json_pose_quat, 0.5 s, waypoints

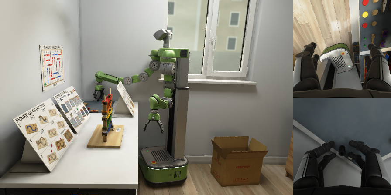R 650 -369 808, 4 -6 -100, 84 55 0, 36, tips 18 -26 147, 18 26 147, -18 25 147, -18 -25 147. L 246 397 706, 0 0 -100, 91 -41 0, 126, tips 18 74 147, 18 -74 147, -18 -74 147, -18 74 147. Base. Camera 736 1978 1350, -25 -94 -22, -97 25 4
{"right": {"position": [0.650, -0.369, 0.808], "rotation": [0.030, 0.476, 0.879, -0.017], "gripper": 0.036, "thumb": [0.018, -0.026, 0.147], "index": [0.018, 0.026, 0.147], "middle": [-0.018, 0.025, 0.147], "ring": [-0.018, -0.025, 0.147]}, "left": {"position": [0.246, 0.397, 0.706], "rotation": [0.001, -0.838, -0.545, 0.000], "gripper": 0.126, "thumb": [0.018, 0.074, 0.147], "index": [0.018, -0.074, 0.147], "middle": [-0.018, -0.074, 0.147], "ring": [-0.018, 0.074, 0.147]}, "base": [0.000, 0.000, 0.000]}

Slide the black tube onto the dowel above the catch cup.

{"right": {"position": [0.651, -0.369, 0.792], "rotation": [0.032, 0.477, 0.878, -0.016], "middle": [-0.018, 0.026, 0.147], "ring": [-0.018, -0.026, 0.147]}, "left": {"position": [0.246, 0.397, 0.705]}}
